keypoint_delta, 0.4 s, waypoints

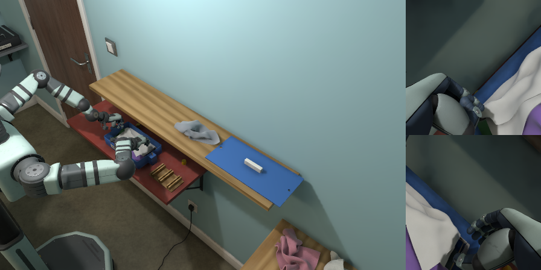R -313 1215 1198, 1 95 31, 62 -25 74, 34, tips 13 16 104, 18 62 105, 4 63 106, -11 63 102. L -443 1222 1350, 22 97 7, -67 21 -71, 0, tips 18 -37 68, 14 -40 105, 5 -37 63, -8 -34 56. Base. Camera 2116, 1 69 73, 100 -1 0

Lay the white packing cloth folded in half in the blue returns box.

R500500500503499503497501497t500500500i500501500m500500500r500500500 L500500500465511463535489537t495544536i498454500m500500500r500500500 B500500500
